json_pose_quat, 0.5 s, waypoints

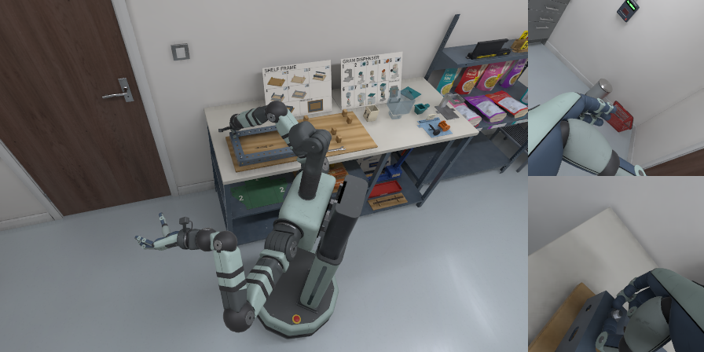R 564 -383 880, 0 0 -100, 54 -84 0, 6, tips 12 24 89, 16 49 90, 5 37 53, -8 35 48. L 463 397 1181, 93 -38 -5, -34 -88 34, 81, tips 13 10 103, 18 -89 104, 3 -89 105, -11 -90 102. Base. Camera -39 751 2081, 22 -60 -77, -92 -39 4
{"right": {"position": [0.564, -0.383, 0.880], "rotation": [0.002, -0.959, -0.284, 0.001], "gripper": 0.006, "thumb": [0.012, 0.024, 0.089], "index": [0.016, 0.049, 0.090], "middle": [0.005, 0.037, 0.053], "ring": [-0.008, 0.035, 0.048]}, "left": {"position": [0.463, 0.397, 1.181], "rotation": [0.247, 0.723, -0.016, 0.645], "gripper": 0.081, "thumb": [0.013, 0.010, 0.103], "index": [0.018, -0.089, 0.104], "middle": [0.003, -0.089, 0.105], "ring": [-0.011, -0.090, 0.102]}, "base": [0.000, 0.000, 0.000]}

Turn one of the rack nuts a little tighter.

{"right": {"position": [0.560, -0.385, 0.875], "rotation": [0.004, -0.959, -0.284, 0.006], "gripper": 0.023, "thumb": [0.014, 0.014, 0.091], "index": [0.013, 0.064, 0.092], "middle": [0.005, 0.037, 0.063], "ring": [-0.008, 0.033, 0.055]}, "left": {"rotation": [0.246, 0.723, -0.016, 0.645]}}
